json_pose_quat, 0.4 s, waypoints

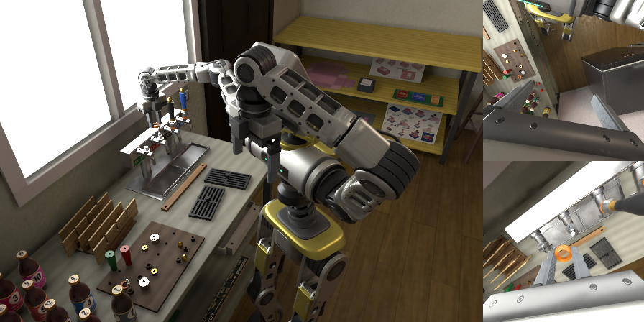R 179 -698 296, 1 0 -100, -99 -17 -1, 29. L 280 136 643, 0 0 -100, 0 100 0, 110. Base. Camera 665 661 1124, -45 -67 -59, -82 57 -1
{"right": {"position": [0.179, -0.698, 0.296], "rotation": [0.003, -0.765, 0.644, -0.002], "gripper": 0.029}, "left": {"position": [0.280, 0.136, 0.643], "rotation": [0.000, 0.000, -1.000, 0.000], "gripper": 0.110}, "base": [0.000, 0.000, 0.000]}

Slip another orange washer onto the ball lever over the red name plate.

{"right": {"position": [0.156, -0.725, 0.295], "rotation": [-0.001, -0.769, 0.639, -0.002], "gripper": 0.000}}
